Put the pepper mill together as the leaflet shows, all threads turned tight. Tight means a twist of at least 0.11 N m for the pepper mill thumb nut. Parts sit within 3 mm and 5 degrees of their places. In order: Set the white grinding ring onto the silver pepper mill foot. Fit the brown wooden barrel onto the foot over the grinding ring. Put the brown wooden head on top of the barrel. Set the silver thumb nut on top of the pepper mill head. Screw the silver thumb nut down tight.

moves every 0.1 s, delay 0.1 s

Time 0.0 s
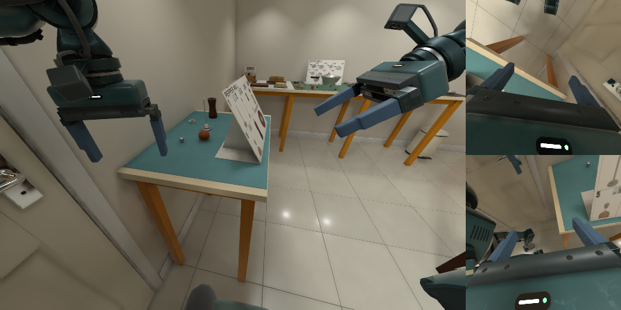C534 R543527321421561509516507598110e623550282 L452541312500600500401500484110e394499266

hold
R500498500 L500498500
R500494500e500494500 L500494500e500494500
R500489500e500488499 L500489500e500488500
R500484500e501482499 L500484500e500482500
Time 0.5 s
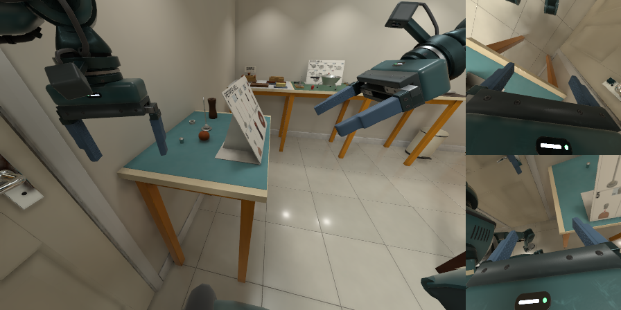C534 R543526321421560509516507598110e623551282 L452541312500600500401500484110e394499266

R500479500e500480501 L500479500e500480500
R500474500e498477504 L500474500e501478500
R500474500e498478504 L500474500e501478500
R500477500e499479502 L500477500e500478500
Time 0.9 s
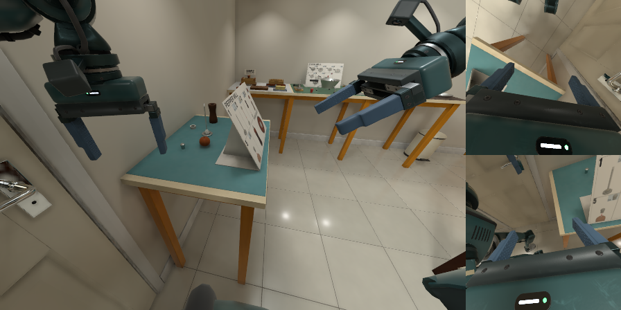C534 R543525321421561509516507598110e622551283 L452540312500600500401500484110e394500266

R500478500e500478501 L500478500e500478500
R500479500e500478499 L500479500e500478500
R500478500e501478499 L500479500e500478500
R500478500e500478500 L500478500e500478500
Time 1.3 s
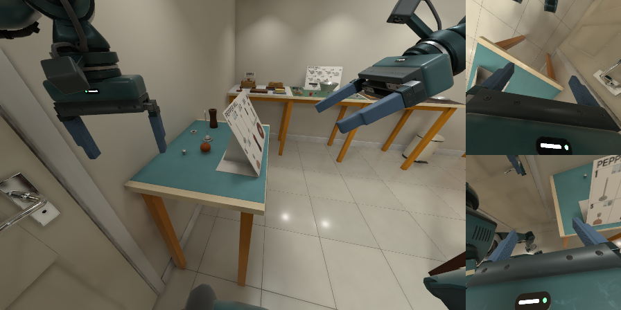C534 R543525321421561509516507598110e622551284 L452540312500600500401500484110e394499266

R500479500e500479499 L500479500e500479500
R500479500e500479500 L500479500e500479500
R500478500e500479500 L500478500e500479500
R500479500e500479500 L500479500e500479500
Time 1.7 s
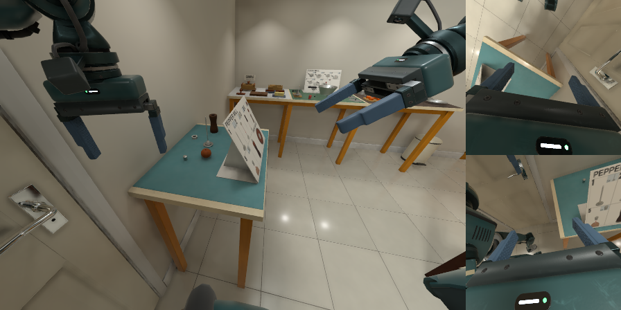C534 R543525321421561509516507598110e622551283 L452540312500600500401500484110e394499266

R500480500e500480499 L500480500e500479500
R500479500e500479500 L500479500e500479500
R500479500e500479500 L500479500e500479500
R500480500e500479500 L500479500e500479500
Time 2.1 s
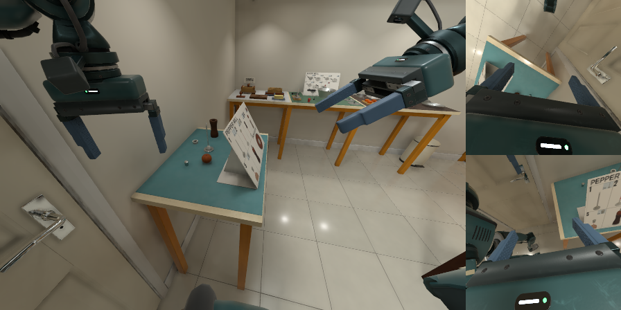C534 R543525321421561509516507598110e622551284 L452539312500600500401500484110e394499266

R500480500e500479499 L500480500e500479500
R500479500e501479499 L500480500e500479500
R500481500e501479499 L500481500e500480500
R500484500e502481497 L500484500e499481501
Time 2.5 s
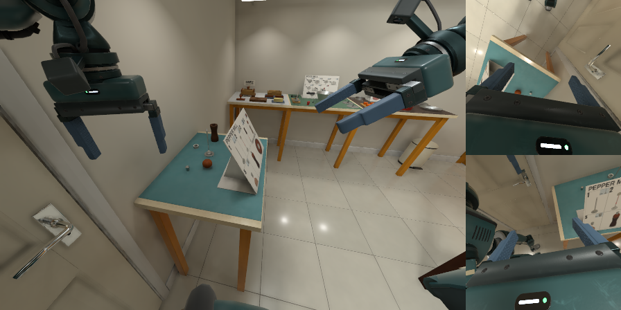C534 R543525321421561509516507598110e622551283 L452540312500600500401500484110e394499266

R500490500e502486496 L500490500e499486501
Re501493498 L500496500
hold
hold
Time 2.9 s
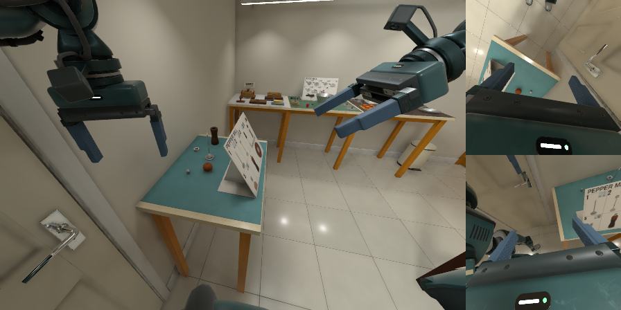C534 R543527321421561509516507598110e623550282 L452542312500600500401500484110e394499266

hold
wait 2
B501499501
B501496502
B502493503
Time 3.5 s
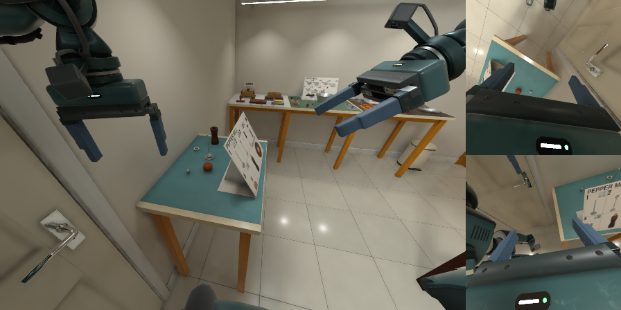C534 R544527321421561509516507598110e623550283 L452541312500600500401500484110e394499266

B504491504
B505488506
B506485507
B507483509
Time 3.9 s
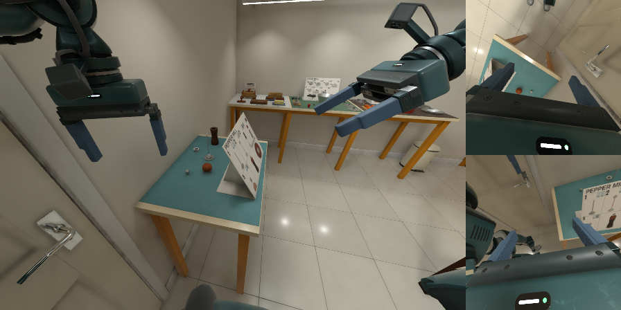C534 R544526321421561509516507598110e623550282 L452541312500600500401500484110e394499266

B509481510
B509478511
B510475512
B511473513
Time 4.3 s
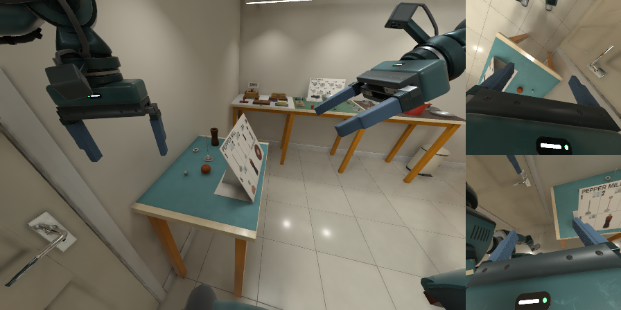C534 R544526321421561509516507598110e623550282 L452541312500600500401500484110e394499266

B512472514
B513470515
B514468516
R500500500 B514466517
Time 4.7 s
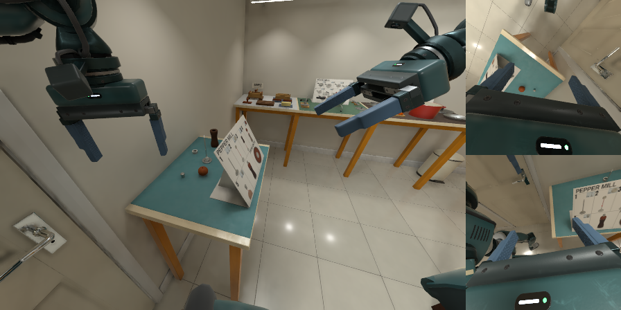C534 R544527321421561509516507598110e624550284 L452541312500600500401500484110e395499266

B515464517
B516463518
B516462519
B516461519
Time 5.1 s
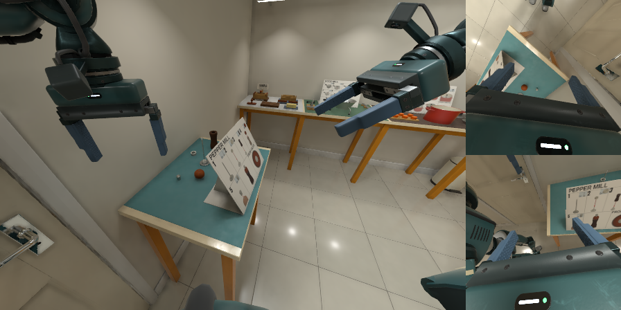C534 R543526321421561509516507598110e623550283 L452541312500600500401500484110e394499266

B517460520
B518460520
B518459521
B517459520
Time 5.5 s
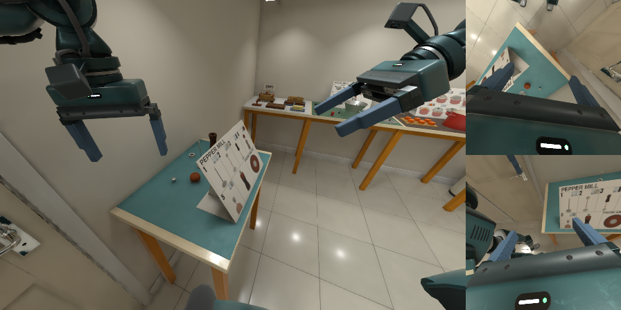C534 R543526321421561509516507598110e623550283 L452541312500600500401500484110e394499266

B517458521
B518458520
B518459520
B518460520
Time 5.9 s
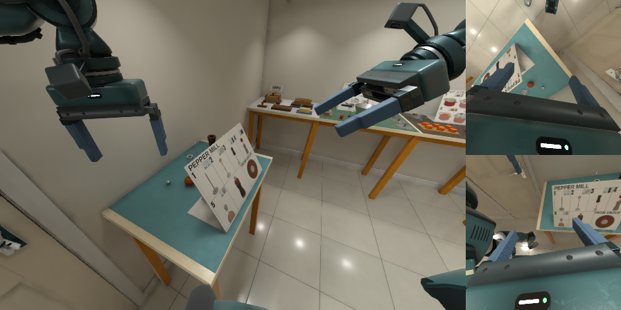C534 R543526321421561509516507598110e624550285 L452541312500600500401500484110e396499266

B517460520
B517460520
B516461519
B516462519
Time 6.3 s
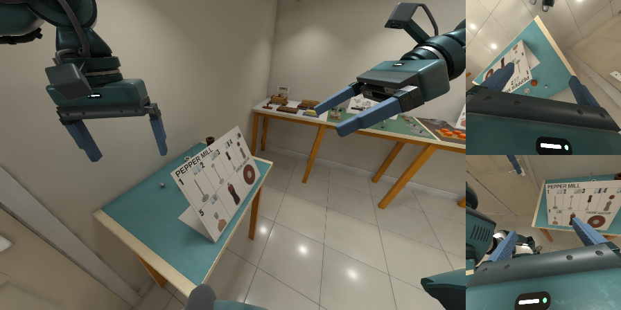C534 R543526321421561509516507598110e624550284 L452541312500600500401500484110e396499266

B515464518
B515466517
B514467516
B513469516
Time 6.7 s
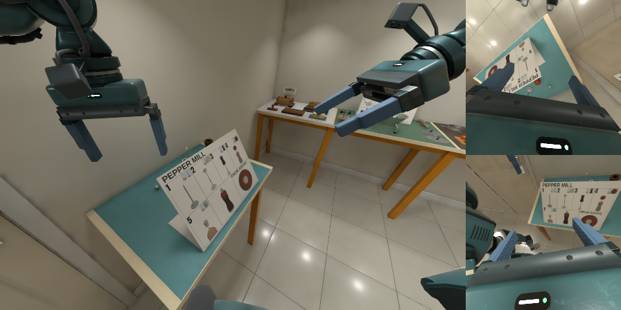C534 R543526321421561509516507598110e623550282 L452541312500600500401500484110e394499266

B512470515
B512472514
B511475512
B510477511
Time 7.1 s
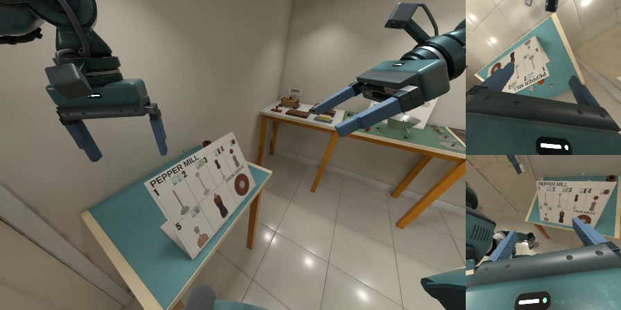C534 R543526321421561509516507598110e623550282 L452541312500600500401500484110e394499266

B508479510
B507482509
B507484508
B506487507
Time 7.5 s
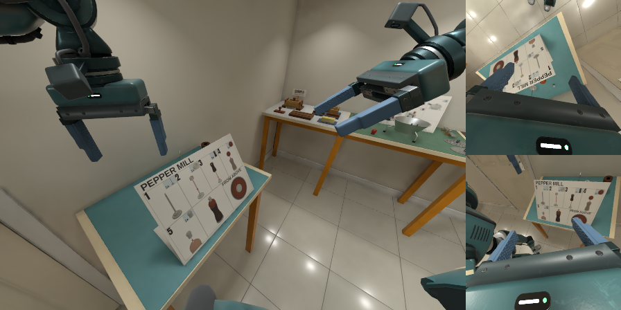C534 R543527321421560509516507598110e622550282 L452541312500600500401500484110e394499266

B504489506
B503492504
B502495502
hold
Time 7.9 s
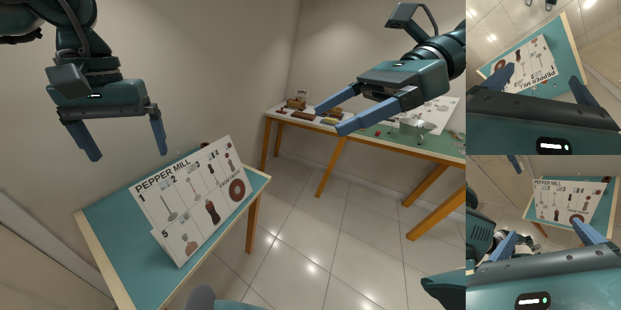C534 R543527321421561509516507598110e623550282 L452541312500600500401500484110e394499266

B503497501
B510493502
B519487503
B527481504
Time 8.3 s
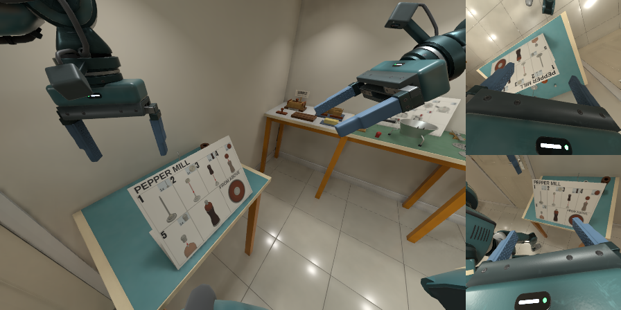C534 R543526321421561509516507598110e623550283 L452541312500600501401500484110e394499267

B534475505
B541471506
B546468507
B549466508
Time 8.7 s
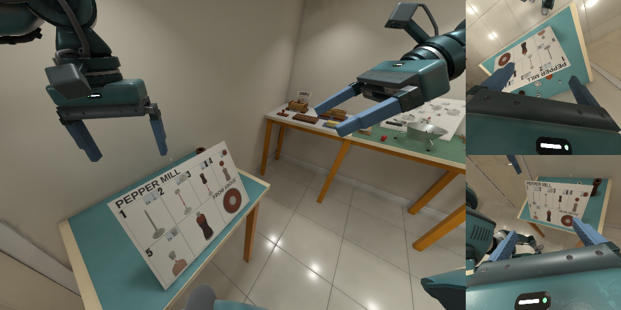C534 R543526321421561509516507598110e623550283 L452541312500600501401500484110e394499266

B552464508
B553463508
B552463508
B550465508
